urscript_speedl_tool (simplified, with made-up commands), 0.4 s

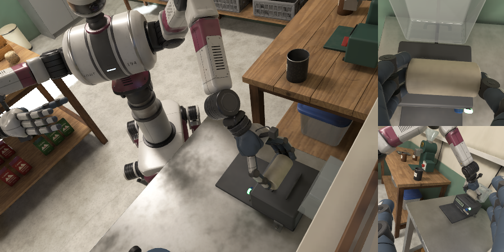R -489 460 543, 96 7 29, 29 -35 -89, 126, tips 0 -75 145, 23 74 147, 0 74 147, -23 74 147. L 81 682 404, 50 76 -41, -64 0 -77, 86, tips 0 55 145, 23 -48 147, 0 -48 147, -23 -48 147. Camera 1718, -18 74 65, 97 23 0

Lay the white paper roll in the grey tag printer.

right: speedl(in_tool([0.000, 0.000, 0.000, 0.00, 0.00, 0.00]), a=5)
right: rq_move(0)
right: set_thumb([0.000, 0.000, 0.000])
right: set_index([0.000, 0.000, 0.000])
right: set_middle([0.000, 0.000, 0.000])
right: set_ring([0.000, 0.000, 0.000])
left: speedl(in_tool([-0.010, -0.030, 0.083, 0.00, 0.00, 0.00]), a=5)
left: rq_move(111)
left: set_thumb([0.000, 0.000, 0.000])
left: set_index([0.000, 0.000, 0.000])
left: set_middle([0.000, 0.000, 0.000])
left: set_ring([0.000, 0.000, 0.000])
